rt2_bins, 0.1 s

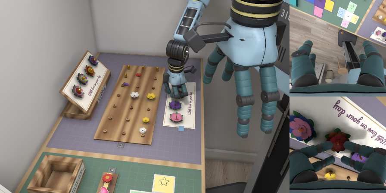R 242 -334 3, 0 0 -100, -15 99 0, 20, tips 19 -17 110, 19 19 110, -19 14 108, -19 -14 108. L 330 219 441, 0 0 -100, 0 -100 0, 112, tips 19 66 131, 19 -66 131, -19 -66 131, -19 66 131. Base. Camera 534 523 715, -15 -77 -62, -98 20 -2

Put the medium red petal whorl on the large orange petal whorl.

0 127 128 129 128 128 128 188 128 126 128 128 130 128 128 130 128 128 126 128 128 128 128 128 128 128 0 128 128 128 128 128 128 128 128 128 128 128 128 128 128 128
